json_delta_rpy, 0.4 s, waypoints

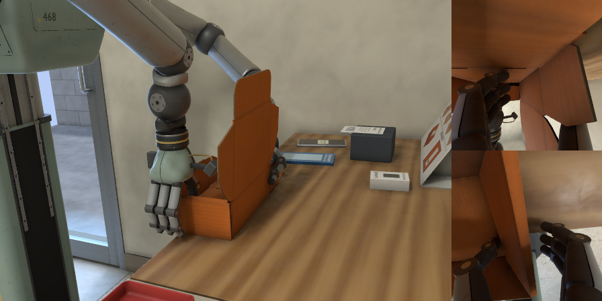R 420 -105 786, 0 0 -100, -8 -100 0, 66, tips 0 -54 144, 23 32 147, 0 30 146, -23 31 147. L 514 109 800, 21 -81 -55, 98 16 13, 47, tips 0 29 145, 23 -38 146, 0 -36 146, -23 -36 146. Base. Camera 793 -760 1135, -36 89 -28, 93 37 -5

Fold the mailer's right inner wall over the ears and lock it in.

{"right": {"position": {"x": 1.2, "y": 2.8, "z": -0.1}, "rotation": {"roll": -0.1, "pitch": 0.1, "yaw": -0.1}, "grip": 0.45, "thumb": {"thumb_x": 0.0, "thumb_y": 2.1, "thumb_z": 0.3}, "index": {"index_x": 0.0, "index_y": -8.8, "index_z": 0.0}, "middle": {"middle_x": 0.0, "middle_y": -7.8, "middle_z": 0.0}, "ring": {"ring_x": 0.0, "ring_y": -7.8, "ring_z": 0.0}}, "left": {"position": {"x": -5.7, "y": 0.5, "z": -16.3}, "rotation": {"roll": 0.6, "pitch": -0.4, "yaw": -0.2}, "grip": 0.26, "thumb": {"thumb_x": 0.0, "thumb_y": -6.2, "thumb_z": -1.1}, "index": {"index_x": 0.0, "index_y": -6.5, "index_z": 2.0}, "middle": {"middle_x": 0.0, "middle_y": 0.1, "middle_z": 0.4}, "ring": {"ring_x": 0.0, "ring_y": 0.1, "ring_z": 0.4}}, "base": {"forward": 0.1, "left": 0.0, "turn_left": 0.0}}
